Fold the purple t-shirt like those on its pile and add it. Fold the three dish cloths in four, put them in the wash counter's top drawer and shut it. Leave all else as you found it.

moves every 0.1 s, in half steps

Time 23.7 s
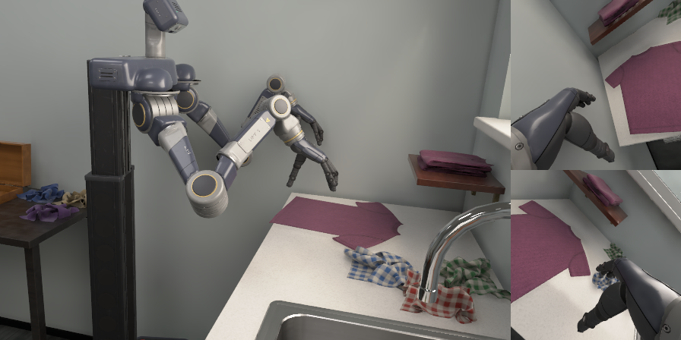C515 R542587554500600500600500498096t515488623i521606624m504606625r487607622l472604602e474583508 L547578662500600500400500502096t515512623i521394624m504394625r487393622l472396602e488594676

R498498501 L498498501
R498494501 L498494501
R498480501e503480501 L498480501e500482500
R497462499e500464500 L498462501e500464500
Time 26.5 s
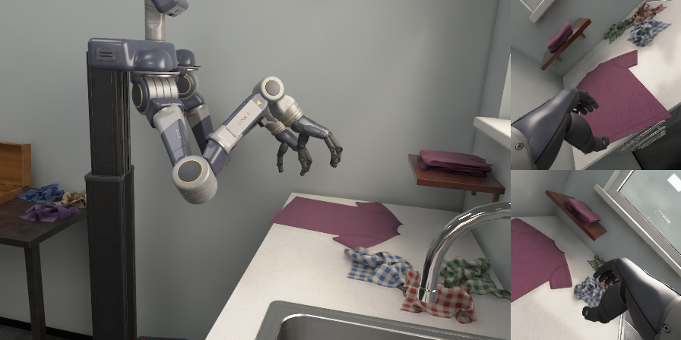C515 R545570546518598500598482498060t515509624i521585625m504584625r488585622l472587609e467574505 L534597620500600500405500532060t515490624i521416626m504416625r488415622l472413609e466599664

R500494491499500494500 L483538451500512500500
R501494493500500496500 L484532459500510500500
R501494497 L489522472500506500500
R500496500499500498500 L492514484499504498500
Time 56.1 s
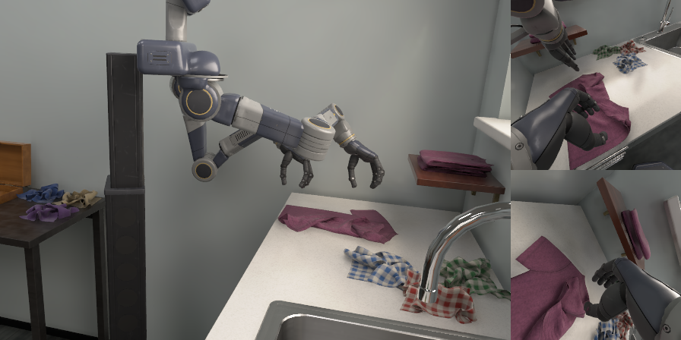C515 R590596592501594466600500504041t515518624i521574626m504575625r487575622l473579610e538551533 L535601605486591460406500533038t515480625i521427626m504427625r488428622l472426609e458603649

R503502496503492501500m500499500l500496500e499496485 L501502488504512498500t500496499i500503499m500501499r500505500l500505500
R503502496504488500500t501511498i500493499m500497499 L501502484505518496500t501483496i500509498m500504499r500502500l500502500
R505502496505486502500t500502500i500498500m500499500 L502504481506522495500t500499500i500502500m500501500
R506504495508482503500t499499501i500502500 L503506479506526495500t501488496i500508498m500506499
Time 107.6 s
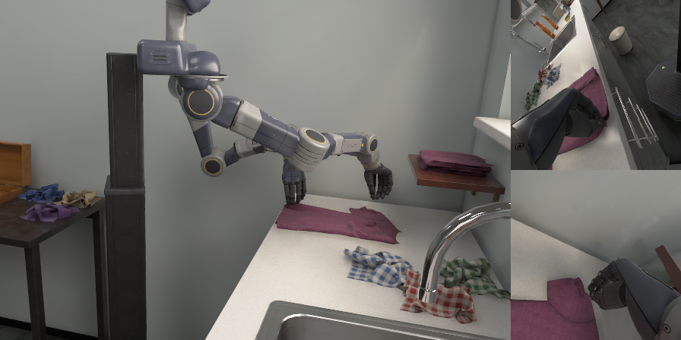C515 R606614620512599499557494582000t514542623i522552626m504551625r487552622l472555609e535559539 L535624623510599505503495600000t515456624i519444625m505450627r488453622l473451609e465600658

R492502506500496504500t500480501i502522502m500522502r500516500l500518501
R488506508501494506500t500478501i500521500m500517500r500518500l500518500
R488508508501492506500i499514499m500513499r500511499l501511499
R490510507501492506500m500507499r500509499l501507499
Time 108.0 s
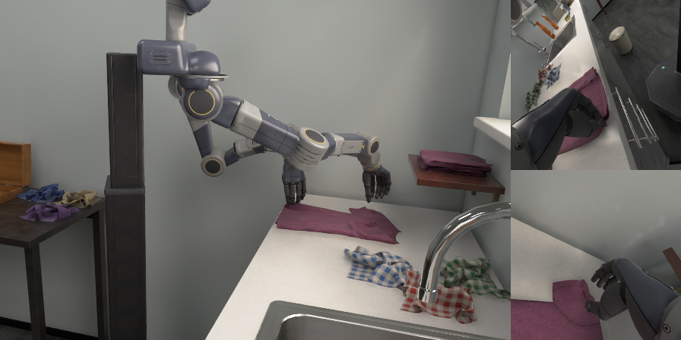C515 R604615622508600499554496584038t514520624i522574626m504571625r487571622l472573610e535560541 L535624623510599505503495600000t515456624i519444625m505450627r488453622l473451609e465600658

R492512506501494506500t501498500i499501499
R494514505500494509500t501500500m500502500r500503500
R495514504500492509500
R495516504501492506500
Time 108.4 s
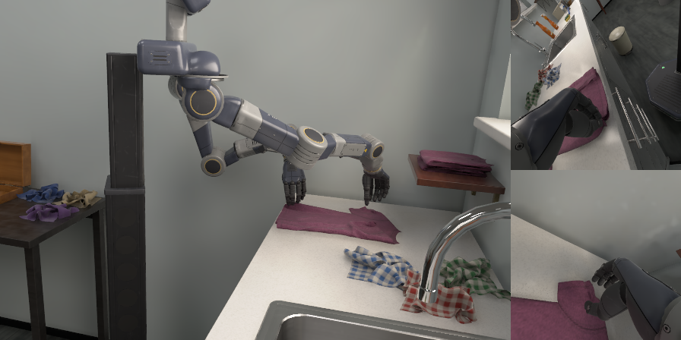C515 R603619623501600500549499587040t515519624i521574625m504574625r487575621l473576609e535560546 L535624623510599505503495600000t515456624i519444625m505450627r488453622l473451609e465600658

R494518501
R495520498501498502500
R497520499
R497520499
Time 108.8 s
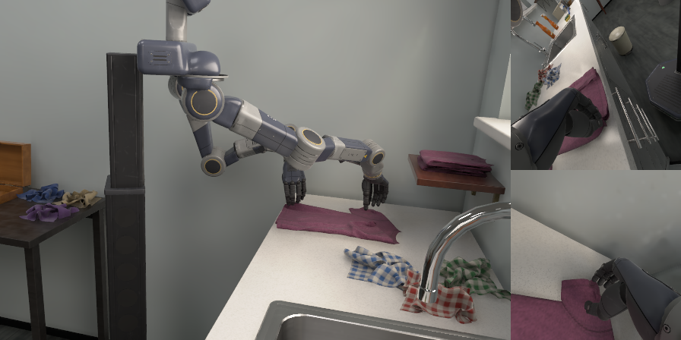C515 R603624623500600500548500588040t515519624i521574625m504574625r487575621l473576609e534561549 L535623623510599505503495600000t515456624i519444625m505450627r488453622l473451609e465600658

R497516499
R497510499500500500500
hold
hold
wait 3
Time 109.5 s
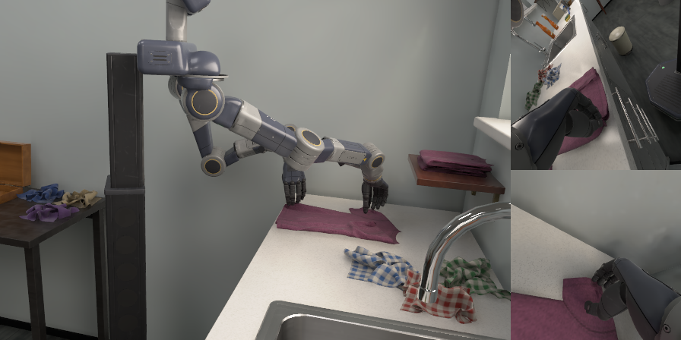C515 R603626623500600500548500588040t515519624i521574625m504574625r487575621l473576609e534562551 L535624623510599505503495600000t515456624i519444625m505450627r488453622l473451609e465600658

R496496497
hold
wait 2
R496500500
R496502500
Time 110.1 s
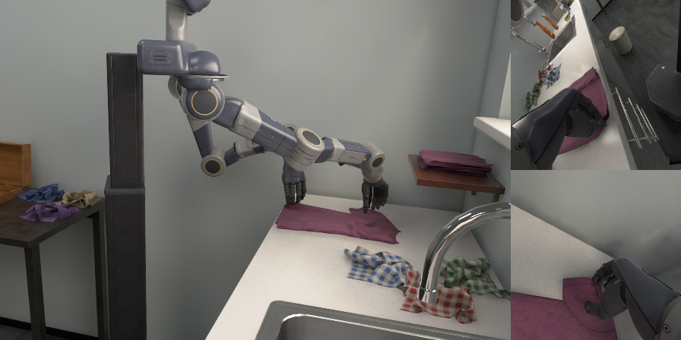C515 R603626623500600500548500588040t515519624i521574625m504574625r487575621l473576609e534562550 L535624623510599505503495600000t515456624i519444625m505450627r488453622l473451609e465600658

R497504499
R497506499
R496506500
hold
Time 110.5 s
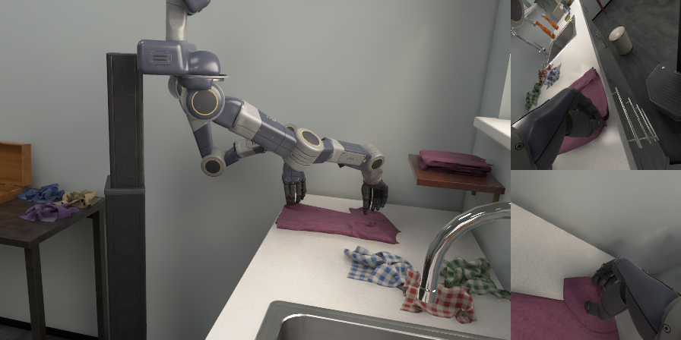C515 R603627623500600500548500588040t515519624i521574625m504574625r487575621l473576609e533562551 L535624623510599505503495600000t515456624i519444625m505450627r488453622l473451609e465600658

R496500497
R496500497
hold
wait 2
R497500499
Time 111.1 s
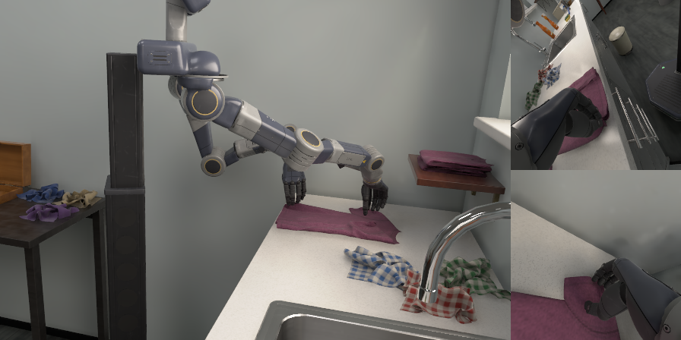C515 R603628623500600500548500588040t515519624i521574625m504574625r487575621l473576609e533562552 L535624623510599505503495600000t515456624i519444625m505450627r488453622l473451609e465600658

R497502499
R495502498
R495504498
hold
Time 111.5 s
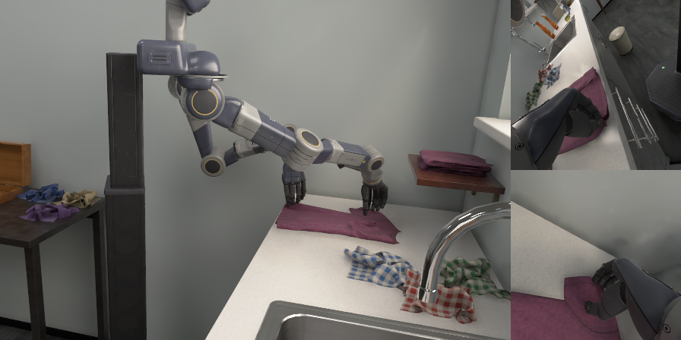C515 R603628623500600501548500588040t515519624i521574625m504574625r487575621l473576609e533562552 L535623623510599505503495600000t515456624i519444625m505450627r488453622l473451609e465600658

R496506497
hold
hold
hold
Rt500505500i500496500m500495500r500495500l500496500
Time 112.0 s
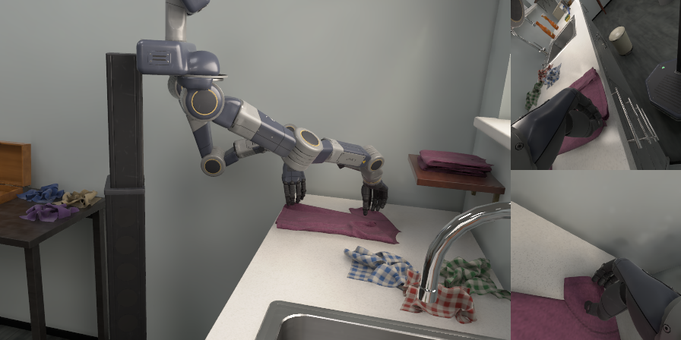C515 R603628623500600500547500588040t515519624i521574625m504574625r487575621l472576609e533562552 L535624623510599505503495600000t515456624i519444625m505450627r488453622l473451609e465600658

hold
Rt500505500i500496500r500495500l500496500
Rt500505500i500496500m500495500r500495500l500495500
Rt500505500i500496500r500495500l500495500
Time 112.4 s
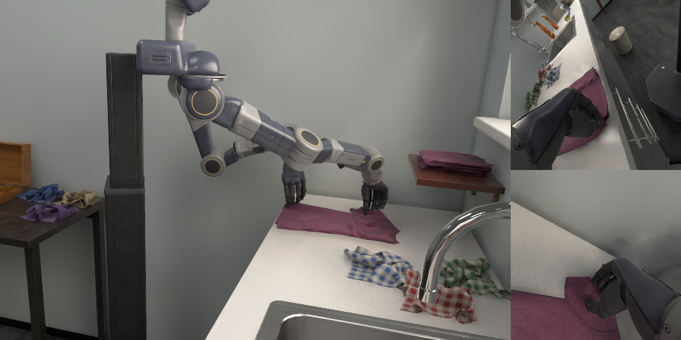C515 R603628623500600500548500588030t515523625i521569625m504567625r487568622l472570609e533562552 L535623623510599505503495600000t515456624i519444625m505450627r488453622l473451609e465600658

Rt500505500i500496500m500496500r500495500l500495500
Rt500505500i500496500m500496500r500495500l500495500
Rt500506500i500496500m500496500r500495500l500495500
Ri500496500m500496500r500495500l500494500
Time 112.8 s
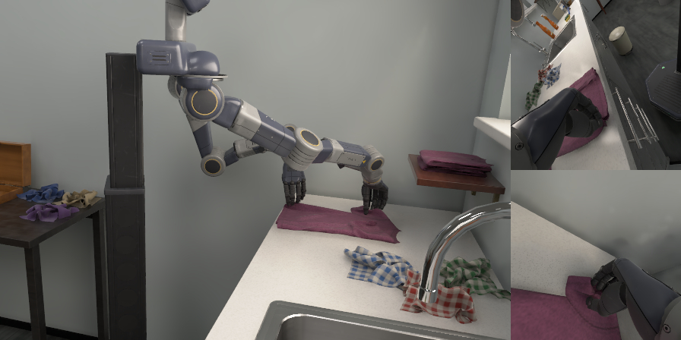C515 R603628623500600500548500588021t515528625i521564625m504563625r487561622l472564609e533562552 L535623623510599505503495600000t515456624i519444625m505450627r488453622l473451609e465600658

Rt500506499i500496500m500496500r500495500l500494500
Rt500506499i500496500m500496500r500495500l500494500
Rt500506499i500496500m500496500r500495500l500494500
Rt500504500i500496500m500496500r500495500l500494500
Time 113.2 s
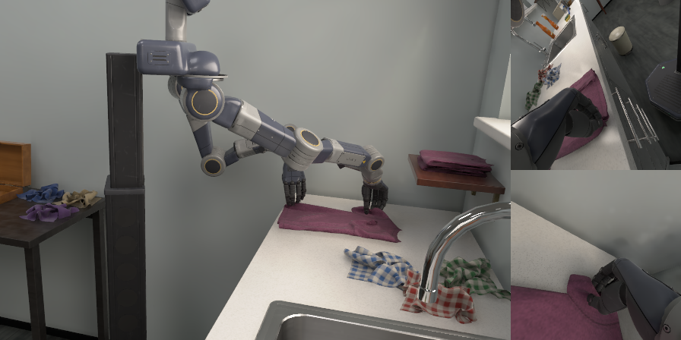C515 R603628623500600500547500588010t515533624i521559625m504558625r487555622l472556610e533562552 L535624623510599505503495600000t515456624i519444625m505450627r488453622l473451609e465600658

R495506498t500504500i500496500m500496500r500495500l501494500
Rt500504500i500496500m500496500r500495500l501494500
R495508498t500505500i500496500m500495500r500494500
Rt500506500i500496500m500495500
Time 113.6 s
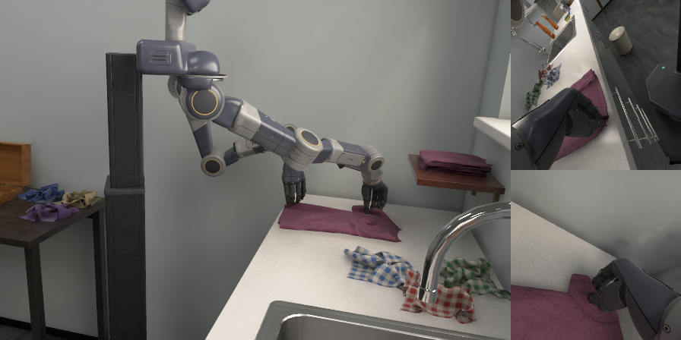C515 R603628623500600501548499588003t515536625i521554625m504552625r487548622l473549610e533562552 L535623623510599505503495600000t515456624i519444625m505450627r488453622l473451609e465600658

Rt500506500i500496500m500495500
R496508497t500502499i500495500m500495500
R496508497i500494499
Rt500506499i500496499m500499499
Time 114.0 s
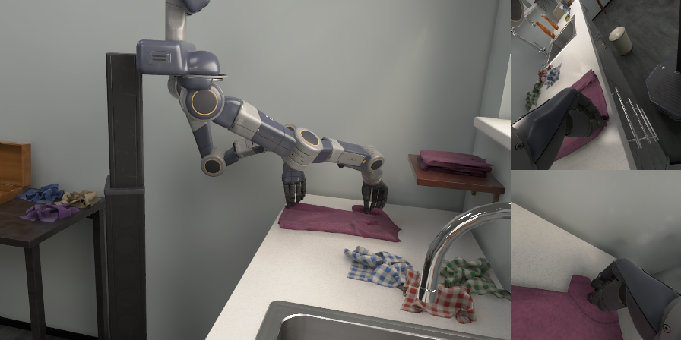C515 R603628624500600501547500588000t515534625i522551626m504549626r487547622l473549610e533562553 L535624623510599505503495600000t515456624i519444625m505450627r488453622l473451609e465600658

Rt501521493i499492496m500496497
Rt503536484i498485492m501492495
R496506495t506544475i497478488m501488493
R496506497t506543476
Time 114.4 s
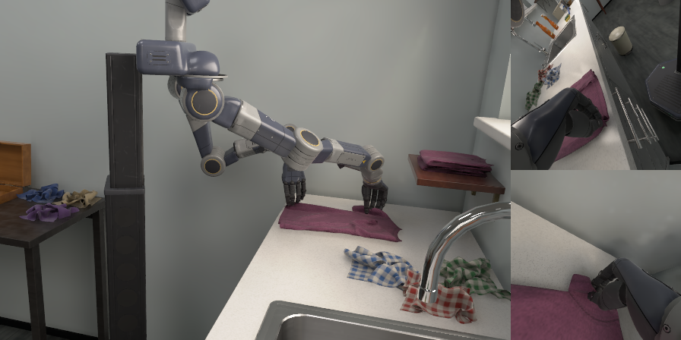C515 R603628623500600500547500588000t516538625i521553626m507551626r487547622l473549610e533562552 L535623623510599505503495600000t515456624i519444625m505450627r488453622l473451609e465600658

hold
hold
R493508499
hold
hold
R495506498
hold
R495508498
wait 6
R495506498
hold
hold
hold
hold
hold
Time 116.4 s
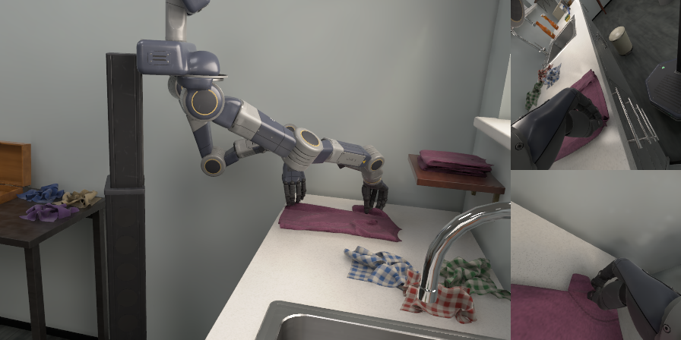C515 R603628623500600501548499588000t517538625i522553626m508551626r487547622l473549610e533562552 L535623623510599505503495600000t515456624i519444625m505450627r488453622l473451609e465600658

R496496495
R496484493500502500500
R499470489502502499500
R499458485504500498500
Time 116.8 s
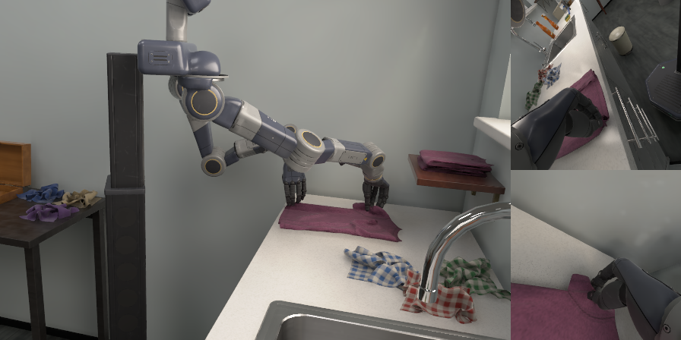C515 R604624622500600501548499588000t517538625i522553626m508551626r487547622l473549610e534562549 L535624623510599505503495600000t515456624i519444625m505450627r488453622l473451609e465600658

R501454484503500496500
R500456487503500496500
R501462488504500498500
R500472491
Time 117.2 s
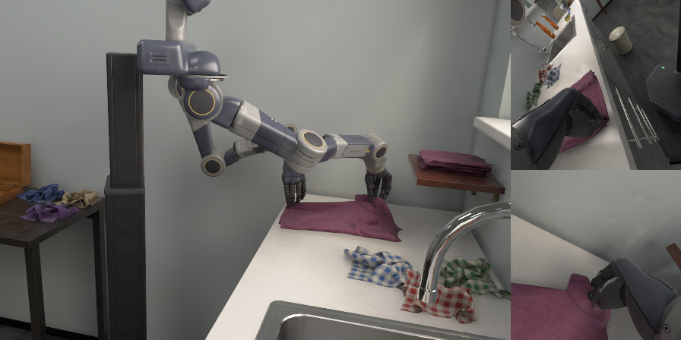C515 R604615619502600503548496588000t517538625i522553626m508551626r487547622l473549610e535561543 L535623623510599505503495600000t515456624i519444625m505450627r488453622l473451609e465600658

R500484496
hold
hold
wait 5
R498498501
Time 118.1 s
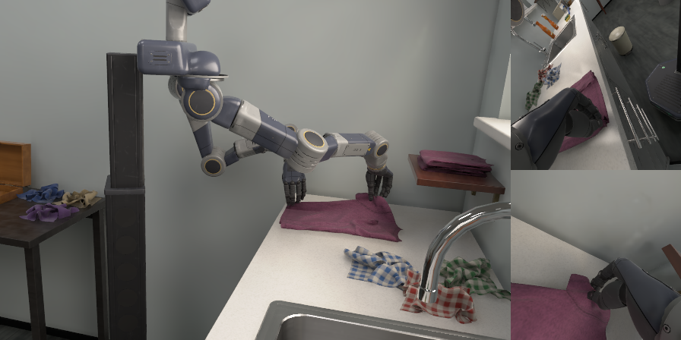C515 R605614619502600503548496588000t517538625i522553626m508551626r487547622l473549610e535561542 L535623623510599505503495600000t515456624i519444625m505450627r488453622l473451609e465600658

hold
hold
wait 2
R496492493504498498500 L496496497503500501500
R495486485505496497500 L497492495505500502500
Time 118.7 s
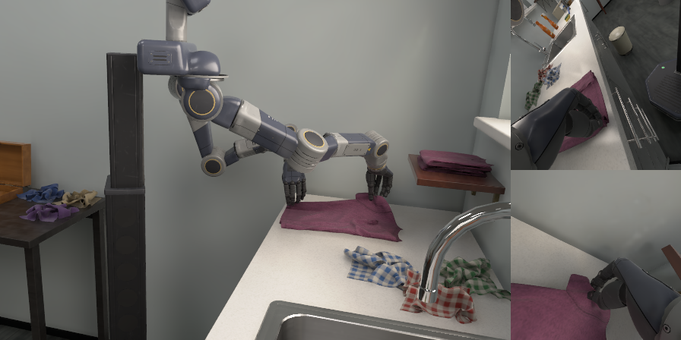C515 R605614619502600504548495588000t517538625i522553626m508551626r487547622l473549610e535561541 L535623623510599506503494600000t515456624i519444625m505450627r488453622l473451609e465600658

R491476473509494496500 L497488490508502503500
R490470462513492494500 L497484488510504502500
R489470454514490493500e483518444 L495482485512506503500
R487474451516488492500e482520444 L496484482515506504500
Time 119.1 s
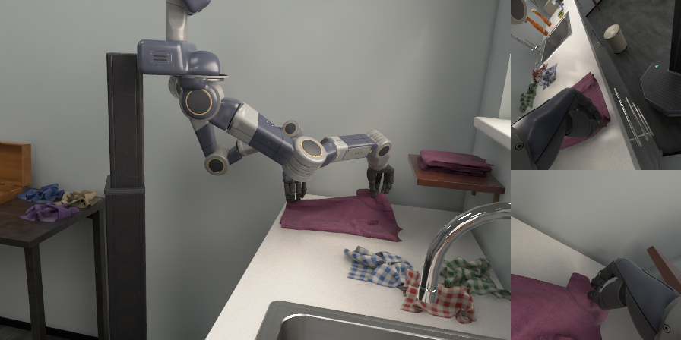C515 R603608612506599513542485590000t517538625i522553626m508551626r487547622l473549610e532565531 L534620621509599513506487599000t515456624i519444625m505450627r488453622l473451609e469598658

R487484446519488493500e474528451 L495490480517506503500
R487492446521488492500e469534459 L494494478517506503500
R484502445521486492500 L494498478517508503500
R486512444522484494500 L495502476518510505500
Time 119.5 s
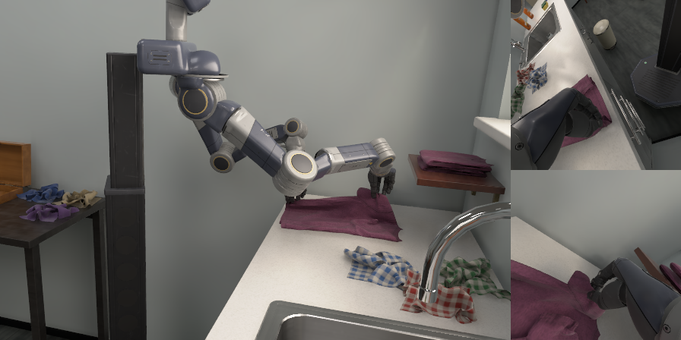C515 R601606601510595528532470590000t517538625i522553626m508551626r487547622l473549610e525572520 L534619617507597525512474596000t515456624i519443625m505450627r488453622l473451609e475595657

R486518444522484494500 L494504474520510504500
R487524446522484494500 L493504472521510501500
R486528449522484494500 L491506473520510499500
R486530453522486494500 L492510475521508497500
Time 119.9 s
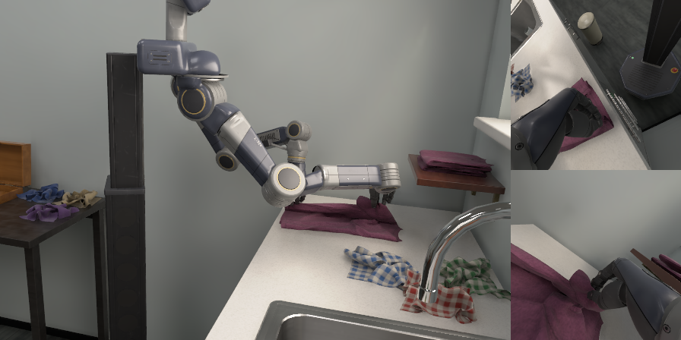C515 R599611589510589545520454587000t517539625i522553626m508551626r487547622l473549610e519579518 L533620611508592539519460590000t515456624i519443625m505450627r488453622l473451609e481592654

R487530460520488495500 L494512478520508495500
R489532468518488496500 L493514481518508496500
R490524480513492498500 L494512487512506497500
R492514488508494498500 L495506494507502496500
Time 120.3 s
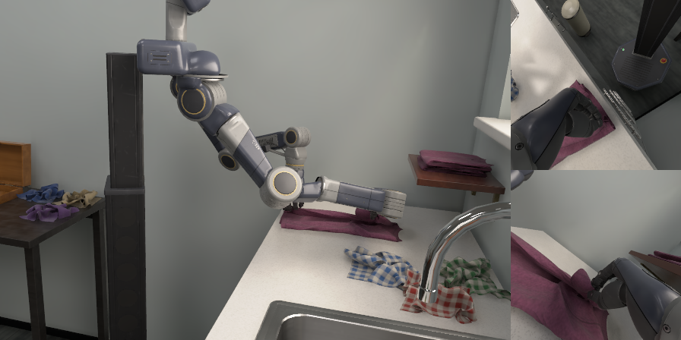C515 R597618582509582557512442581000t517539625i522553626m508551626r487547622l473549610e518580519 L532623607513585550523448582000t515456624i519443625m505450627r488453622l473451609e483591651

R494506496
L496500500500502500500
hold
hold
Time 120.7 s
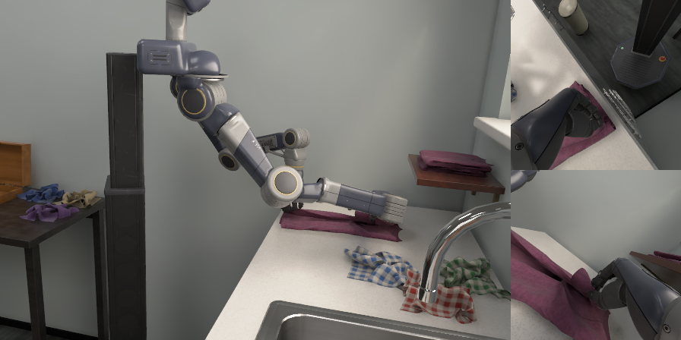C515 R596619582508581559510441580000t517539625i522553626m508551626r487547622l473549610e519580520 L532623607514585551523447582000t515456624i519443625m505450627r488453622l473451609e483591651

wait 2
L497498504
hold
L497500504
hold
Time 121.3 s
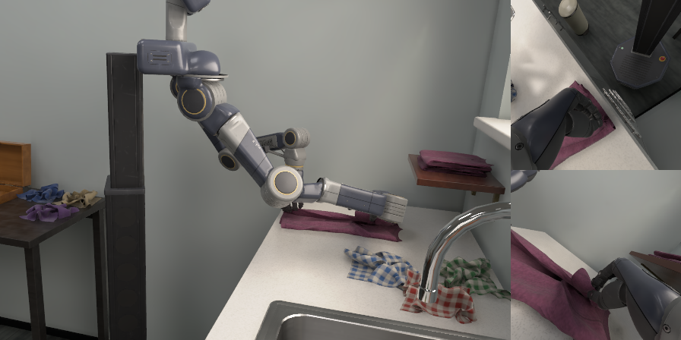C515 R596619582508581559510441580000t517539625i522553626m508551626r487547622l473549610e519580520 L532623607514585551523447582000t515456624i519443625m505450627r488453622l473451609e483591651

hold
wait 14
R497494504 L496498502
R499488507i497476488 L497496504
R502480513 L498494505
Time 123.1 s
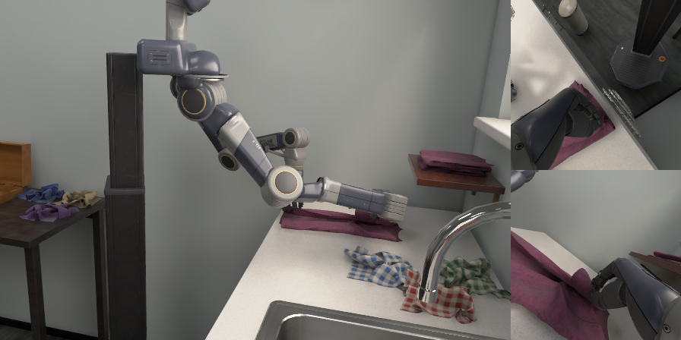C515 R597617583508581559510441580000t517539625i522554626m508551626r487547622l473549610e519580520 L532623607514585551523447582000t515456624i519443625m505450627r488453622l473451609e483591651

R503472519 L500492504
R503466525500500500500 L501490506
R504464531e514488502 L499490507
R505466538 L499492507
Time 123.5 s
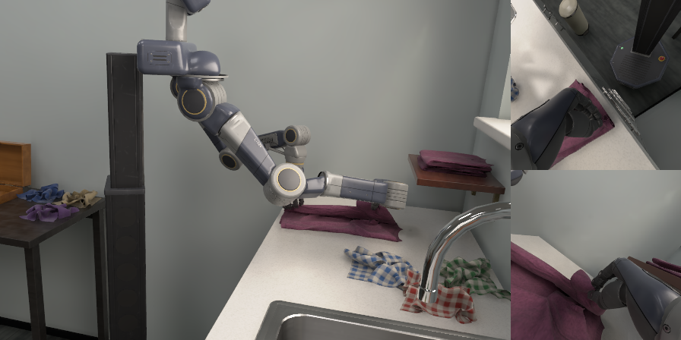C515 R598611588508581558510441580000t517539625i521554626m508551626r487547622l473549610e520578520 L532621608514585551523447582000t515456624i519443625m505450627r488453622l473451609e484591652

R507472541 L498494505
R509474549500500500500 L498496505
R510478553 L498496505
R508482543
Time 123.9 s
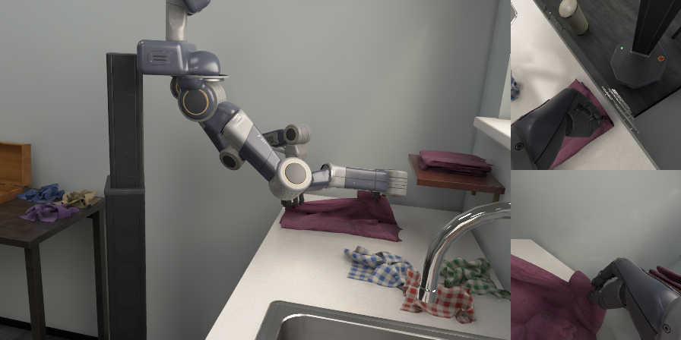C515 R601606599508581558510441580000t517539625i521554626m508551626r487547622l473549610e524576525 L533620609514585551523447582000t515456624i519443625m505450627r488453622l473451609e484591652

R504488527
R497502499503502501500 L497502499502500499500
R489514474504502500500 L496504497504500498500
R486524458505500497500 L495506494505500497500
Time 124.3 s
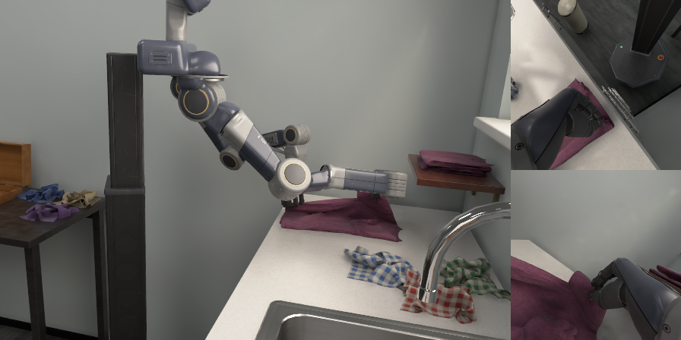C515 R600607597508580560511440579000t517539625i521554626m508551626r487547622l473549610e524576525 L533621609515584553522445581000t515456624i519443625m505450627r488453622l473451609e484590652

R484528454505500497500 L494506492505500497500
R487532460504500500500 L494508492504500500500
R489534468504500500500 L495508494504500500500
R490532476 L497506495504500498500
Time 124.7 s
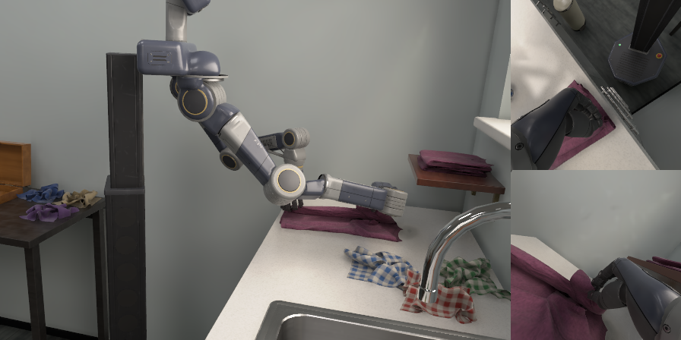C515 R598615589509577563511437576000t517539625i521554626m508551626r487547622l473549610e521579523 L532622607515582556522442579000t515456624i519443625m505450627r488453622l473451609e484590650

R491526482502498499500 L497506495
R492516488 L496504495502500499500
R493510495
Rt504541477 L497500499
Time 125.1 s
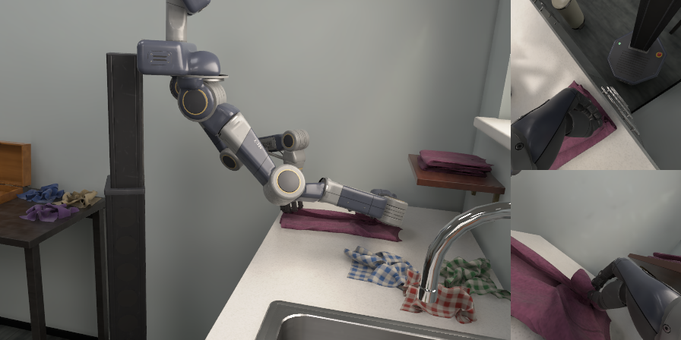C515 R597618586508577564510436576000t517539625i521554626m508551626r487547622l473549610e520580524 L532623606516581557522441578000t515456624i519443625m505450627r488453622l473451609e485590650

L498500501
hold
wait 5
Rt504540478i498477489m497487493r500501500 Lt505465479m500514492l500499500
R495498503t502527486i499486493m496493495r500506500l499505500 Lt503476487i501513494m500506495r500496500l499495500
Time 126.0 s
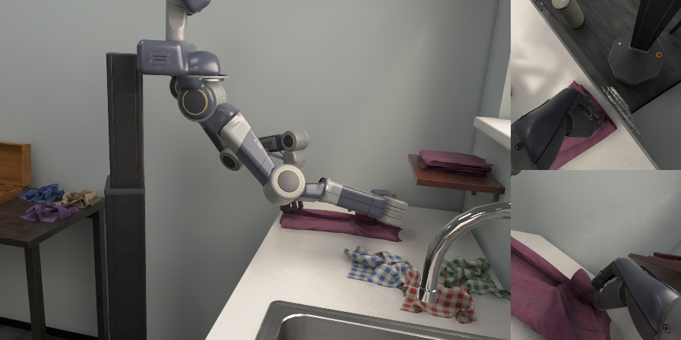C515 R597618586508577563510436576000t517539625i521554626m506552626r487547622l473549610e520580524 L532623606516581557522441578000t515456624i519443625m505450627r488453622l473451609e485590650

Rt499504496i500504499m497506498r500513500l498511501 L496500502498500501500t501498497i501502499m499495497r500490500l499490501
R496500500498502501500t498489499i500514500m499516500r500515500l499518501 L496500500t500512501i501495501m499490500r500486500l499484501
Rt498485501i499512499m500515500r501510500l500512500 L497500499497500499500t499516502i501495501m499489499l500489500
R496500500498500501500t499485502i499509500m500511501r500509500 L497498499497500499500t499515502i501494501m500491499r500493500
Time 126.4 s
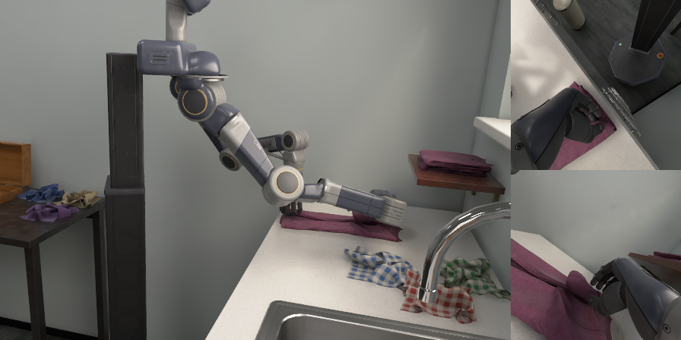C515 R597619586508577563511437577022t515529624i521566625m504566625r488562622l472565610e520580523 L532624606515582555522442579013t515467624i521438626m504439626r488439622l472436610e484591650

R496498500t500494501i500502500m500503500l501505499 Lt499506501i501498500m500497499l501498499
R496498500497500499500t500499500l501504499 L498500501498500501500t500501500
R496500500t500501500i500499500m500499500 L498500501t500499500
R496500500 L496500502498500501500
